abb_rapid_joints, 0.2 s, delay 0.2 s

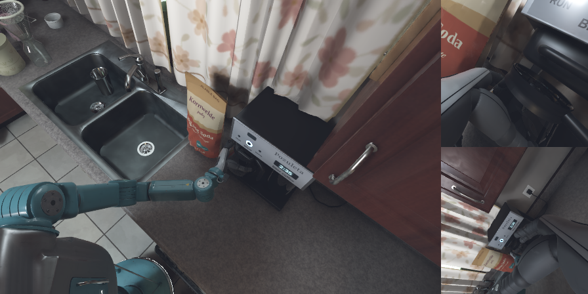R joints 73 35 -32 106 -79 64 -82, 443 -37 1412, -33 94 0, 85 30 -43, 96, tips 15 -12 123, 21 106 124, 4 106 125. L joints 19 23 -7 86 -48 -58 152, 590 485 1036, 95 21 -25, 20 -98 -5, 96, tips 14 16 121, 21 -112 120, 4 -115 121. Torso joints 409. Camera 401 65 1842, 10 49 -86, 99 -9 7
T_ROB_R: MoveAbsJ [72.6,35.5,-32.2,106.0,-79.3,63.8,-82.1], vmax, fine, tool0;
T_ROB_R: g_MoveTo 96.0;
T_ROB_R: Set_thumb [15.0,-12.0,123.1];
T_ROB_R: Set_index [21.2,105.6,124.3];
T_ROB_R: Set_middle [4.0,106.3,125.3];
T_ROB_L: MoveAbsJ [19.0,22.8,-7.0,85.7,-48.4,-57.6,151.5], vmax, fine, tool0;
T_ROB_L: g_MoveTo 96.0;
T_ROB_L: Set_thumb [13.8,15.9,120.5];
T_ROB_L: Set_index [20.9,-112.3,120.3];
T_ROB_L: Set_middle [3.5,-114.7,120.6];
Set_torso [409.3];

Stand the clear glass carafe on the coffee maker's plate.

T_ROB_R: MoveAbsJ [72.6,35.5,-32.1,106.1,-79.3,63.9,-82.0], vmax, fine, tool0;
T_ROB_L: MoveAbsJ [23.2,24.9,-7.5,77.2,-46.7,-49.9,153.5], vmax, fine, tool0;
T_ROB_L: Set_thumb [15.0,-10.0,124.6];
T_ROB_L: Set_index [20.0,-91.1,126.2];
T_ROB_L: Set_middle [3.8,-100.5,122.8];
